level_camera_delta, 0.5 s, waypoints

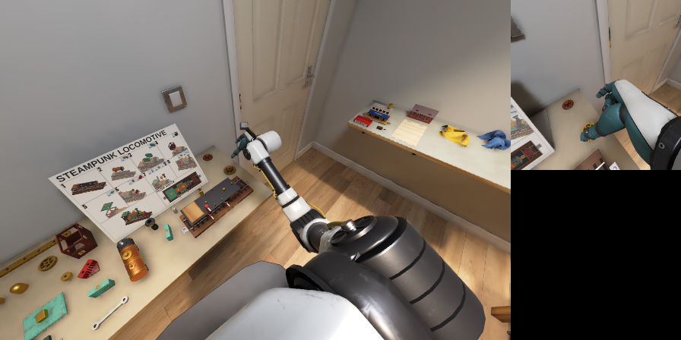R -89 520 599, -70 71 7, 10 0 99, 55, tips 15 -1 126, 16 94 125, 6 44 74, -10 40 66, -21 39 60. Base. Head -34 48. Camera 677, 0 75 67, 100 0 0

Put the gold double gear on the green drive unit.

R498527499500500500474t500516499i500476500m500500501r500499500l499500500 B500500500
